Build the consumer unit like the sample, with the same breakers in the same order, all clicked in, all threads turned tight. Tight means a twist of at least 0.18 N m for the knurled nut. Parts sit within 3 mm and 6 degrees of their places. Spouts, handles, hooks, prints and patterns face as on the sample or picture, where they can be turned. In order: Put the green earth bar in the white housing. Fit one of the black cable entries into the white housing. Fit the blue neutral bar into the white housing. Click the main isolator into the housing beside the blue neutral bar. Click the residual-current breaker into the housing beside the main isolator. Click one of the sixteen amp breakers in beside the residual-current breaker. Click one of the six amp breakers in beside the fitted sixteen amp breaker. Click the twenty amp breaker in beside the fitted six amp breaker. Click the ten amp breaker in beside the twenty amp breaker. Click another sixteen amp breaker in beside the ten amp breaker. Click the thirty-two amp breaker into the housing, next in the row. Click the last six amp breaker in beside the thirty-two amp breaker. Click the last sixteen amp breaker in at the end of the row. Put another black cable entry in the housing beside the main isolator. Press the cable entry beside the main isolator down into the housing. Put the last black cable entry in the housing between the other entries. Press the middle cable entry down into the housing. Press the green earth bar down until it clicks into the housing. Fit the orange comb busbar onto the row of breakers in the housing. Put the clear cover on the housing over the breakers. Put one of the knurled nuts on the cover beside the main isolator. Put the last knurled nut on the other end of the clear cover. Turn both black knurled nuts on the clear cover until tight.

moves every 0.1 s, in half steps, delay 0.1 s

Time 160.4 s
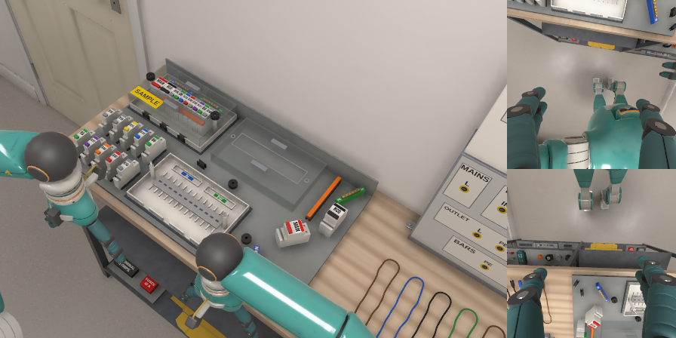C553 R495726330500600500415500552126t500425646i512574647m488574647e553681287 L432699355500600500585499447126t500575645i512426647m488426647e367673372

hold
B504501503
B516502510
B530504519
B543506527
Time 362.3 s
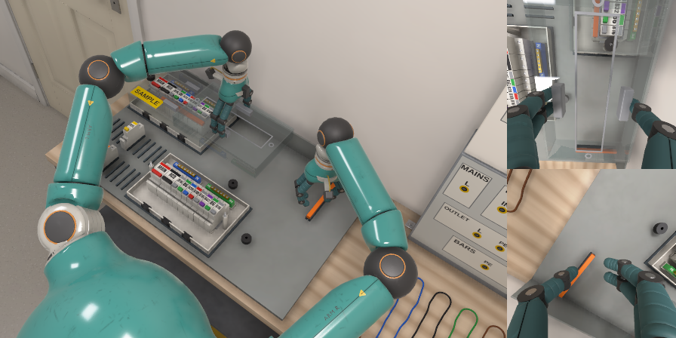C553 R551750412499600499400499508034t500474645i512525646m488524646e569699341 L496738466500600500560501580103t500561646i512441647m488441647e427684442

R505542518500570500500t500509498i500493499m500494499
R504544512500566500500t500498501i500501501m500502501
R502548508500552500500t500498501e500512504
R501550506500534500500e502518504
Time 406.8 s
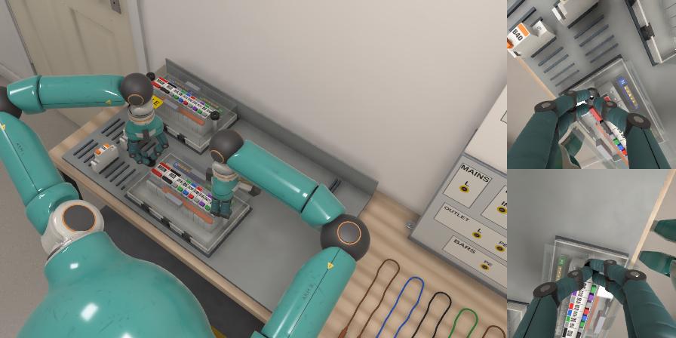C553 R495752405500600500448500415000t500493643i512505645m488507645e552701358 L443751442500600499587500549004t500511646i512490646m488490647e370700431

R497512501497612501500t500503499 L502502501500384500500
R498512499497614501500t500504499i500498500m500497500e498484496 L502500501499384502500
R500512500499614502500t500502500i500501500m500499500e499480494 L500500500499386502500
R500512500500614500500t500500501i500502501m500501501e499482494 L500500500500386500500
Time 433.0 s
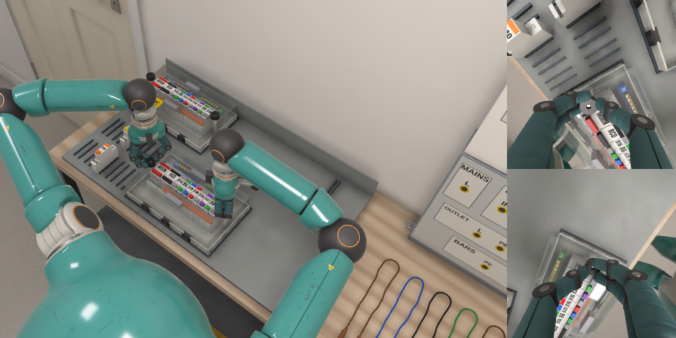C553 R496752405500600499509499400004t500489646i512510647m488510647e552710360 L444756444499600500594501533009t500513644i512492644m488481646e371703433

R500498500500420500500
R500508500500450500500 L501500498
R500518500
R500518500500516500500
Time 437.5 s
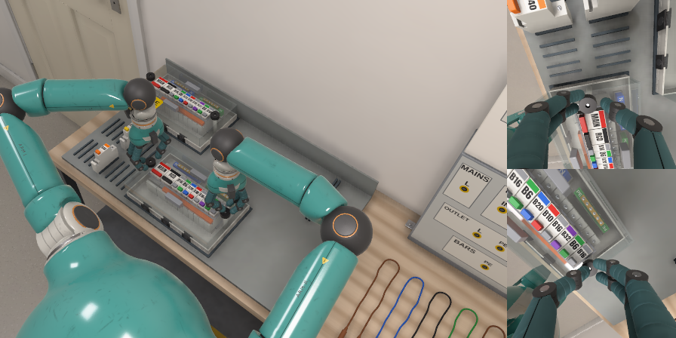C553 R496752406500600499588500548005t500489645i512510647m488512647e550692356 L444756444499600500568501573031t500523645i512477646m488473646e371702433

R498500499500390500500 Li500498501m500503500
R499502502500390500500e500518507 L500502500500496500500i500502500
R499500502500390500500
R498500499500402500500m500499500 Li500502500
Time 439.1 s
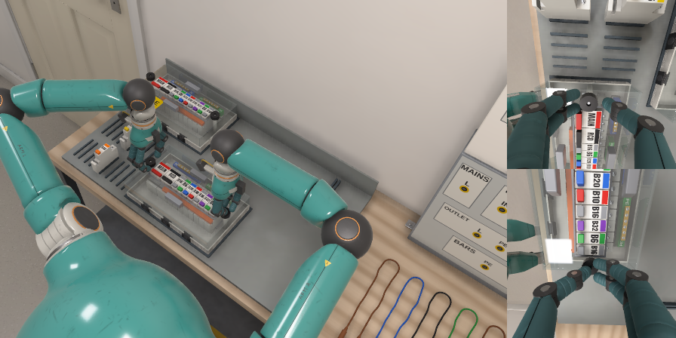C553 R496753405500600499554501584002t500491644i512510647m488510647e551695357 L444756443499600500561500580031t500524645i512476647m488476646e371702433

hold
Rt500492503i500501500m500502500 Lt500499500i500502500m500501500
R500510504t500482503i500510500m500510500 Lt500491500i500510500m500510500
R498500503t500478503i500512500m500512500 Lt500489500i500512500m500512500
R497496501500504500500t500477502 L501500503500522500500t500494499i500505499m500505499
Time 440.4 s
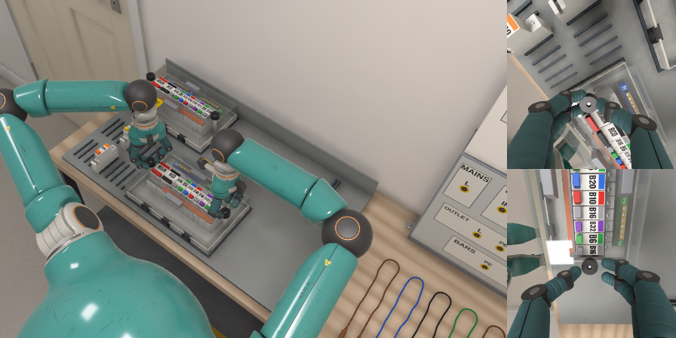C553 R495753405500600499556501583029t500476646i512522647m488522647e551695357 L444756443498600500594502534013t500514643i512485645m488483645e371704434

R499508497
hold
R499502502
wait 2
R498506499503500499500t500503500i500498500m500498500 L500496504501496498500t500471481i500525487m500526487
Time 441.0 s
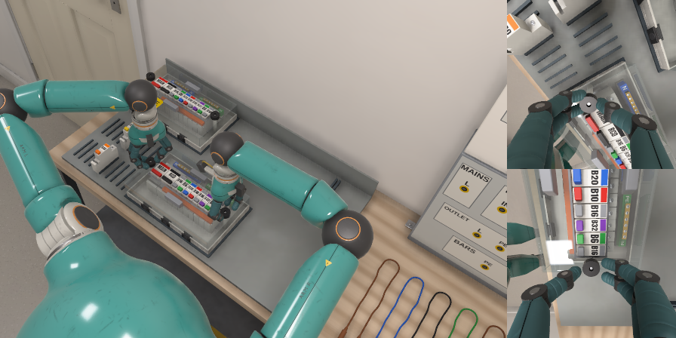C553 R496754405500600499556501583029t500477646i512522647m488522647e551696357 L444756443498600500594502534013t500514643i512485645m488483645e371704434

R497512498t500506500i500490500m500494500 L500496504501490498500t500486493i500512495m500513495
R498510499t500506500i500495500 L498498503503490499500t500501500i500500501m500500501
R500504500502498501500t500506500i500494500m500494500 L500498504503488499500t500502500i500498500m500499500
R500502500t500502499i500499499m500497499 L500498504500474500500t500502500i500497500m500497500
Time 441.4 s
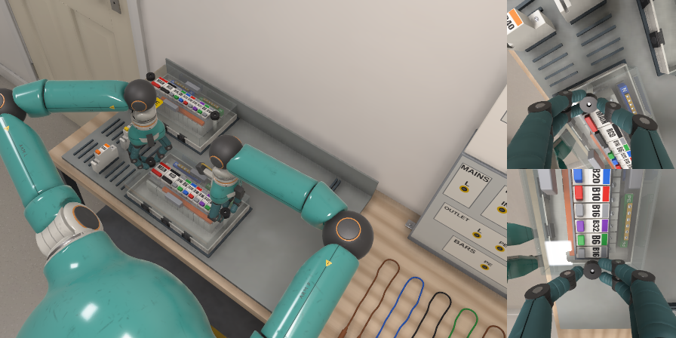C553 R495756405500600500556500583019t500481646i512517647m488517647e552697357 L444756443499600500591501541016t500516643i512484646m488482646e371703433

R500502500500500500500t500517492i500486495m500487495 L500498504500462500500t500503500i500496500m500497500
Rt500532482i500474488m500476488 L498494503500472500500i500497500
Rt500536478i500471486m500472486 L499486502m500498499
Rt500530483i500476488m500477489 L500478500500498500500
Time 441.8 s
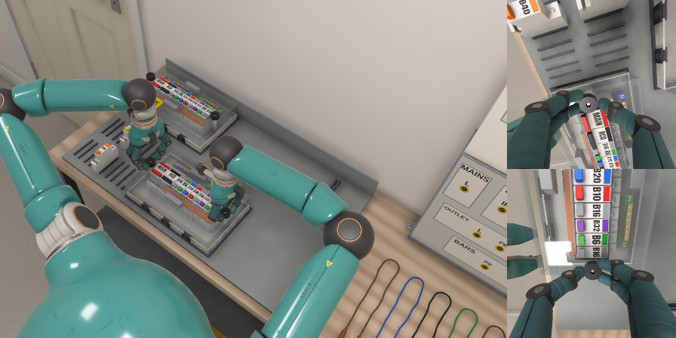C553 R495756404500600500556500583015t500483645i512516646m488515646e552697357 L444755444499600500581501558023t500519643i512480646m488478646e371703433

R499500502500506500500t500531482i500474488m500477489 L502470501
R499500502500534500500t500535479i500471485m500474487 L500460500t500502500i500498500e505498503
R499500502500566500500t500538475i500468483m500471484 L500454500t500504502i500497501m500499501e505496503
R499500502500580500500t500539473i500468482m500469483 L499468502t500504502
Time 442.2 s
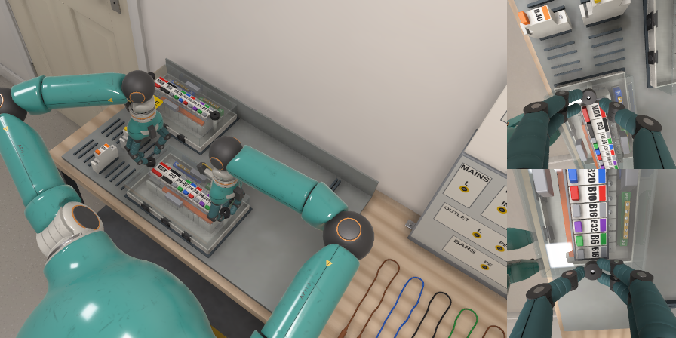C553 R495756405500600501570500571013t500484645i512514646m488515646e552695357 L444747444499600500581501559025t500520644i512479646m488477645e372702433

R501500503500576500500t500538474 L500490500t500504501
R502498501500548500500 Li500499500
hold
Li500499500
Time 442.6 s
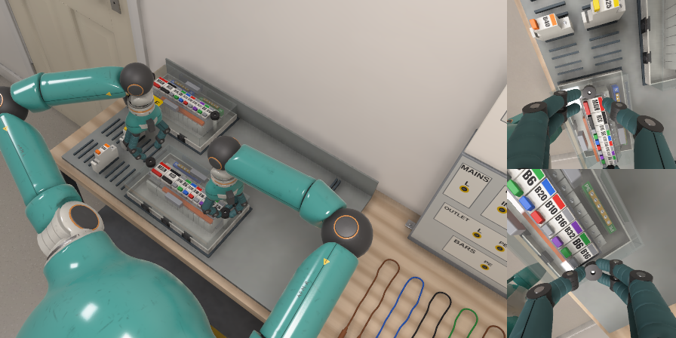C553 R495756405501600501594499535013t500485644i512514646m488515646e551694356 L444745444499600500581501559031t500525645i512477647m488476646e372702434

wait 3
L501500498
L499498497
hold
hold
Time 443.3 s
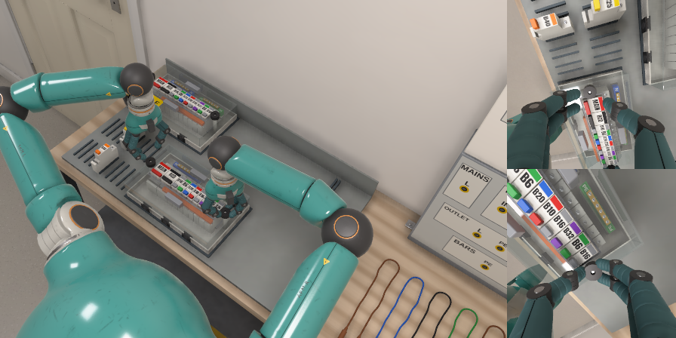C553 R495756405501600501594499535013t500485644i512514646m488515646e551694356 L443745443499600500581501559032t500525645i512476647m488476646e372702434

hold
R502500501499494502500t500521490i500483493m500483493
R502500501500488500500t500501500i500499500m500499500
R500498500500488500500t500499500i500501500m500501500
R500500500500486500500t500498500i500503500m500503500
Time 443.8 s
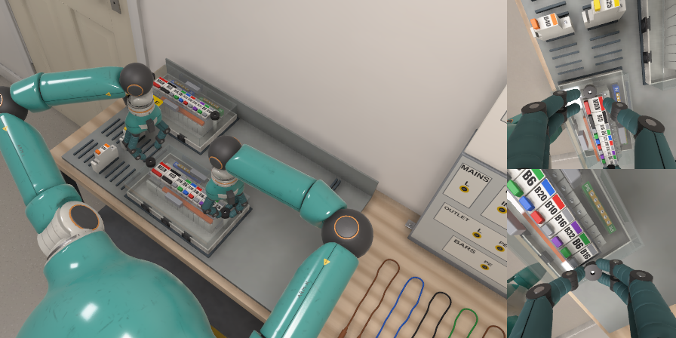C553 R495756405501600501592499540016t500482645i512515646m488516646e551694356 L444745443499600500581501559032t500525645i512476647m488476646e372702434

R501500498500470500500t500498499i500503499m500503499e501498498
R501500498500450500500t500495500i500507500m500506500
R500500500500434500500t500494500i500508500m500507500
R500500500500428500500i500505501m500505501
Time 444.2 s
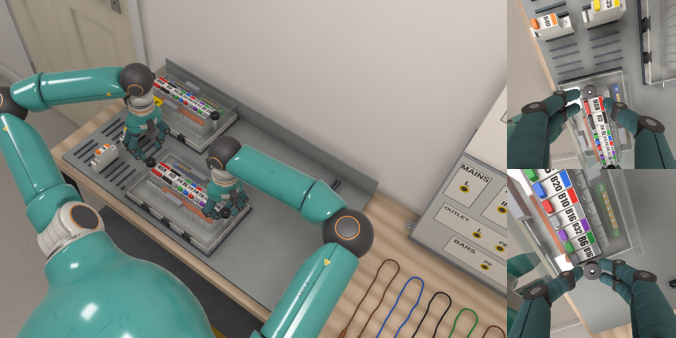C553 R495756405500600501577499564025t500478645i512520646m488521646e552696357 L443745443499600500581501559032t500525645i512476647m488476646e372702434

R503500499500452500500
hold
R500500500
hold
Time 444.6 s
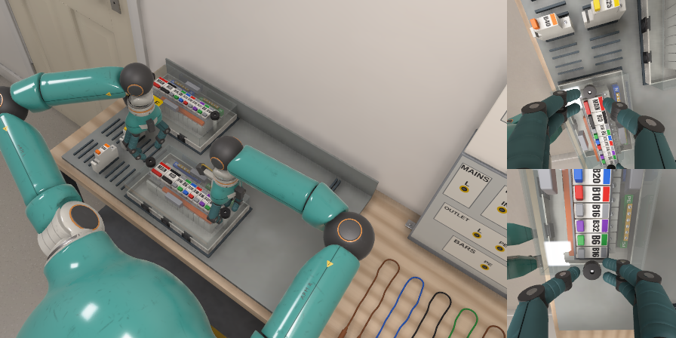C553 R495756405500600501556500583033t500475645i512524647m488524647e552697357 L444745443499600500581501559032t500525645i512476647m488476646e372702434

hold
hold
hold
R501500498
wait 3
Rt500507501i500491500m500491500
Rt500511501i500488500m500488500
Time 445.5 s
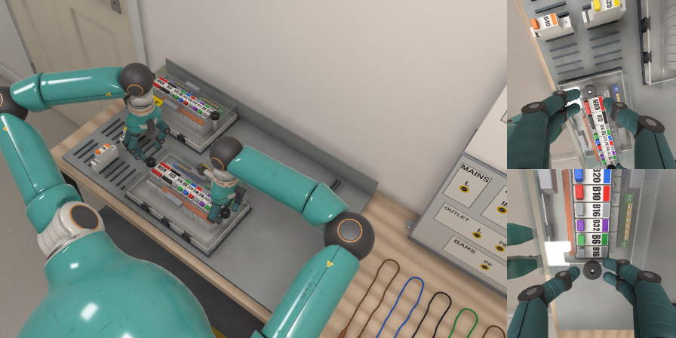C553 R495756404500600501556500583032t500475645i512524647m488524647e552697357 L444745443499600500581501559032t500525645i512476647m488476646e372702434

Rt500511500i500494500
Rt500506500i500499500
Rt500509496i500491496m500495497
Rt500522488i500479491m500484492
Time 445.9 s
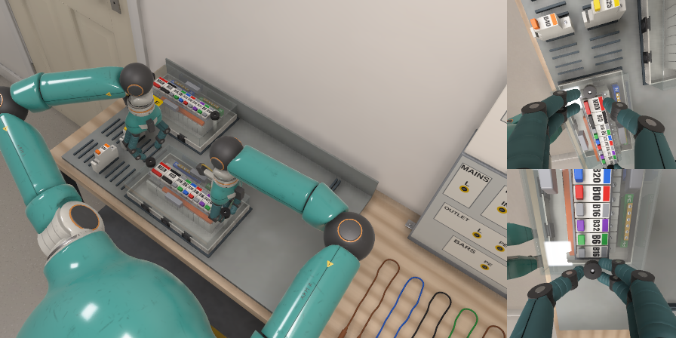C553 R495756404500600501556500583017t500483646i512518647m488515647e552697357 L443745443499600500581501559032t500525645i512476647m488476646e372702434

R500500500t500525486i500477490m500481491
Rt500525487
R500498500500518500500t500531481i500473487m500476488
R499498502500552500500t500535477i500469484m500472485
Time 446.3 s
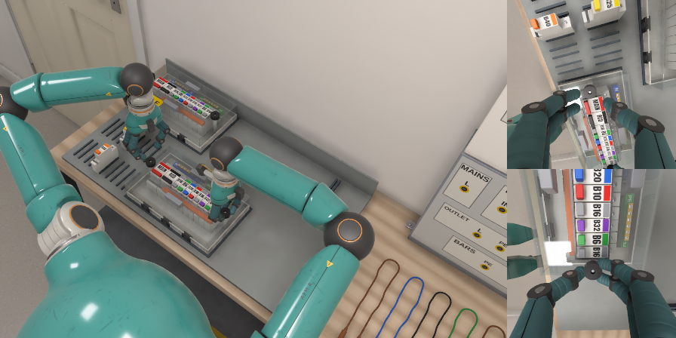C553 R495756404500600501560500580014t500484645i512516646m488514646e552697357 L443745443499600500581501559032t500525645i512476647m488476646e372702434

R499498502500576500500t500538474i500466482m500469483e491480499
R499498502500584500500
R500498500500566500500t500538474
R500498500499532502500
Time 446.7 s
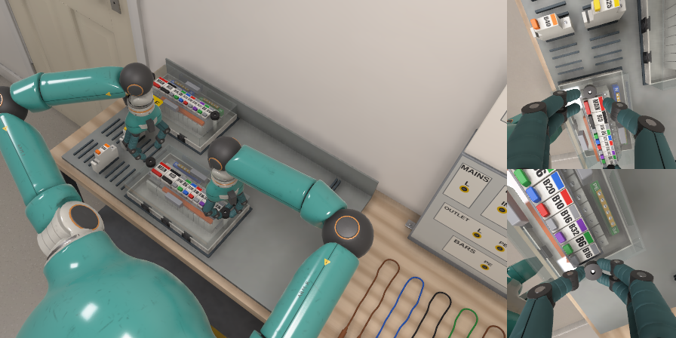C553 R495756405501600501593499538013t500485645i512515646m488514646e551694356 L443745443499600500581501559032t500525645i512476647m488476646e372702434

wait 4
R502496501
hold
hold
R501496498500496500500t500521490i500482493m500483493
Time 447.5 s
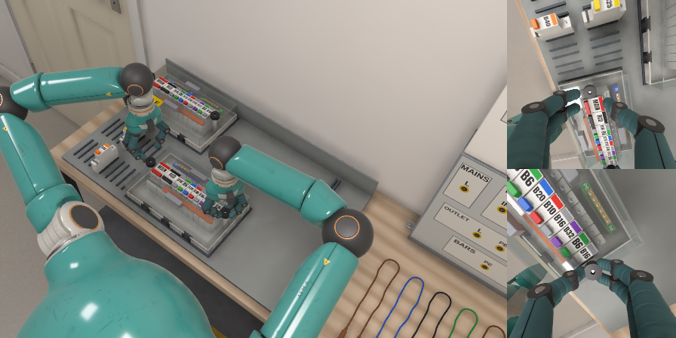C553 R495756405500600500594500535013t500485645i512515646m488514646e551694356 L443745443499600500581501559032t500525645i512476647m488476646e372702434

R501496498500490500500t500499500i500499500m500499500
R500496500500490500500t500499500i500501500m500501500
R500496500500488500500t500498500i500502500m500503500
R501498498500472500500t500498499i500503499m500504499
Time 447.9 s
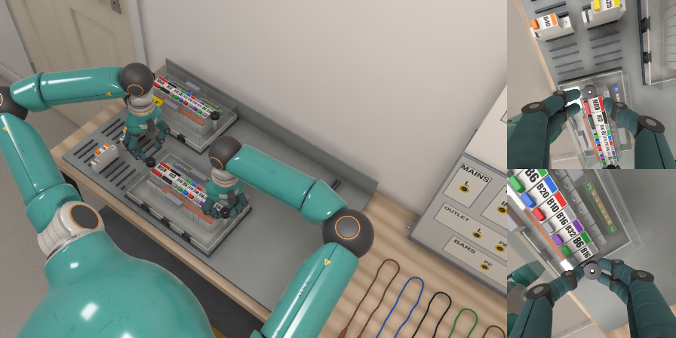C553 R495756405500600501591500542018t500482645i512518647m488515646e551694356 L444745443499600500581501559032t500525645i512476647m488476646e372702434

R501498498500458500500t500494500i500506500m500507500
R500496500500468500500t500494500i500506499m500507500
R500490500i500504500e496490500
R500480500
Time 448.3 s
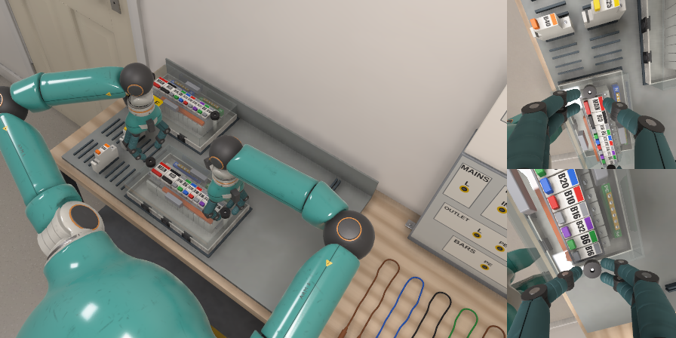C553 R495755404500600501579500562030t500476645i512523646m488522646e552694356 L444745443499600500581501559032t500525645i512476647m488476646e372702434

R500470500
R500458500
R500452500
R500468500
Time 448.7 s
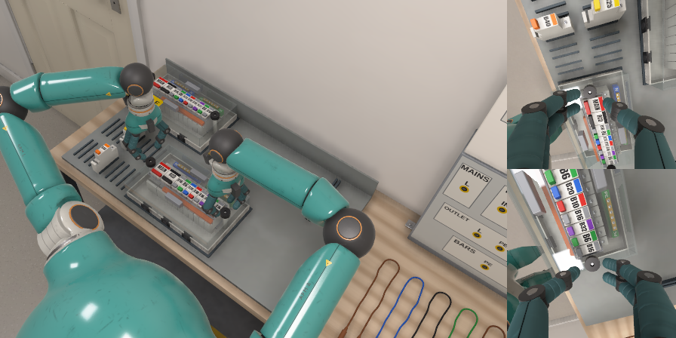C553 R495747404500600501579500562032t500475645i512524647m488524646e551690355 L444745443499600500581501559032t500525645i512476647m488476646e372702434

hold
hold
R500500500
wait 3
R500502500
hold
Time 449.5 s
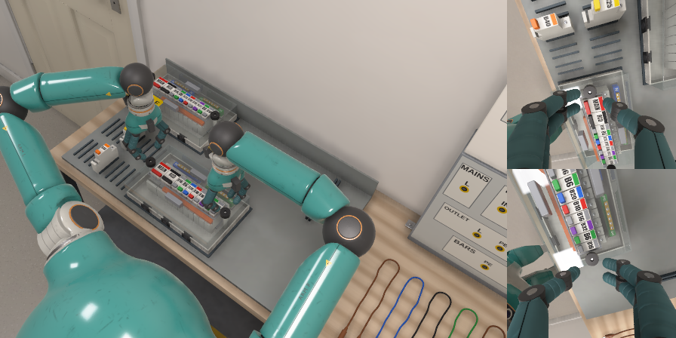C553 R495744404500600501579500562032t500475645i512524647m488524646e551690355 L444745443499600500581501559032t500525645i512476647m488476646e372702434

hold
hold
R500488496t500491500i500509500m500509500 L496488500t500509500i500491500m500491500
R504474486t500483500i500517500m500518500 L484474499t500517500i500483500m500483500
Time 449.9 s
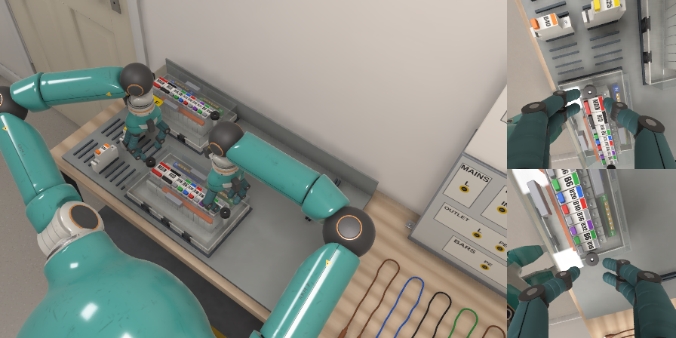C553 R495744404500600501579500562036t500473645i512526647m488526646e551689355 L443744443499600500581501559035t500527645i512474647m488475646e372702433

R509458463t500483500i500517500m500517500 L461458498t500517500i500483500m500482500
R515446443 L440446497i500488500m500488500
R519442434m500505500 L429442495502500501500
R520448432498498499500e527466451 L427448496e455448414
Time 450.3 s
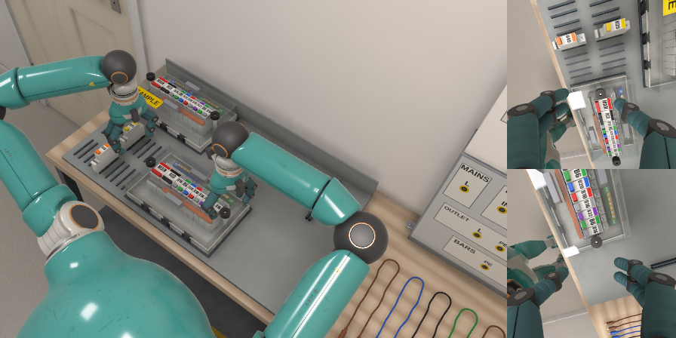C553 R498733393500600501579499562068t500457645i512542647m488542646e556684347 L431733443499600501581501559068t500543645i512458647m488458647e363689419

R515464450 L444462498
R510478470 L467478500
R506490487 L484492502
hold
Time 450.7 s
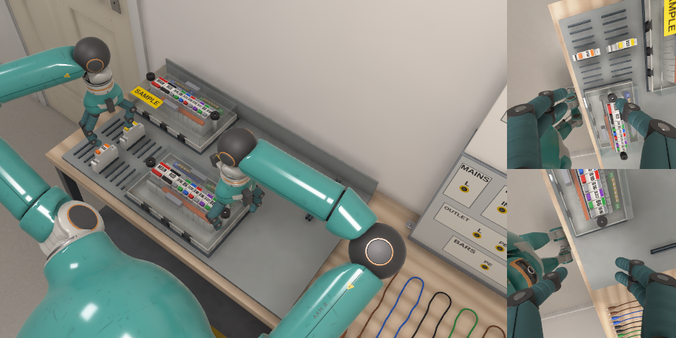C553 R501727385500600501578499562069t500456645i512542647m488542646e559680341 L423727442499600501581500559069t500544645i512457647m488457647e358685410

hold
hold
L510506499t500491500i500508500m500508500
L522516500500496500500t500488500i500512500m500512500
L537530502500488500500t500488500i500512500m500512500
